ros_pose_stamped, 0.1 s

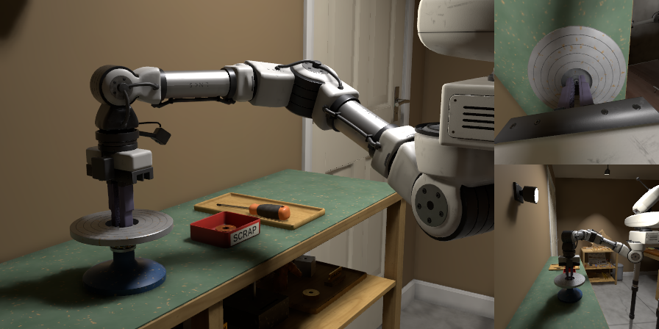R 726 215 108, 0 0 -100, -100 -2 0, 10. Base. Camera -30 855 405, 60 -78 -21, -79 -61 -1
pose: {position: {x: 0.7259, y: 0.2146, z: 0.1083}, orientation: {x: 0.715, y: -0.699, z: 0.001, w: 0.001}}
gripper: {position: 0.0103}
base: {forward: 0.0000, left: 0.0000, turn_left: 0.000}

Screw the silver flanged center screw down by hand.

pose: {position: {x: 0.7260, y: 0.2160, z: 0.1083}, orientation: {x: 0.790, y: -0.613, z: 0.001, w: 0.001}}
gripper: {position: 0.0253}
base: {forward: 0.0000, left: 0.0001, turn_left: 0.000}
